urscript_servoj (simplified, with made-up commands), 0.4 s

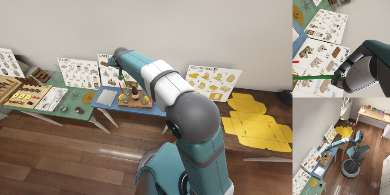R joints -77 33 74 24 -43, 230 699 356, 47 22 -86, -35 94 5, 0, tips 15 37 124, 17 55 126, 6 45 63. Torso joints 674. Base. Head 44 57. Camera -10 222 792, 38 38 -84, 70 -71 0
servoj([-1.3490, 0.5699, 1.2950, 0.4171, -0.7479])
rq_move(255)
set_thumb([0.015, 0.037, 0.124])
set_index([0.017, 0.055, 0.126])
set_middle([0.006, 0.045, 0.063])
set_torso([0.674])
set_base([0.000, 0.000, 0.0000])
set_head([0.7753, 1.0032])

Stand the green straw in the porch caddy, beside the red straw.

servoj([-1.4730, 0.5655, 1.3841, 0.3319, -0.7481])
set_thumb([0.018, 0.047, 0.121])
set_index([0.018, 0.045, 0.122])
set_middle([0.006, 0.045, 0.062])
set_base([0.000, 0.000, -0.0001])
